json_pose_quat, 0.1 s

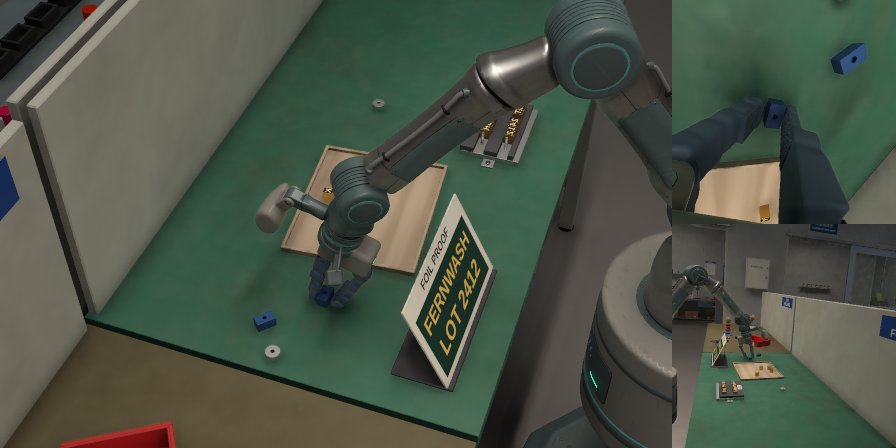R 627 -6 21, 27 -11 -96, 89 -35 29, 25. Base. Camera 547 1064 1225, 3 -71 -70, -100 -2 -3
{"arm": {"position": [0.627, -0.006, 0.021], "rotation": [0.121, 0.817, 0.558, 0.081], "gripper": 0.025}, "base": [0.000, 0.000, 0.000]}

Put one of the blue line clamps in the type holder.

{"arm": {"position": [0.626, -0.005, 0.020], "rotation": [0.120, 0.817, 0.558, 0.081]}}
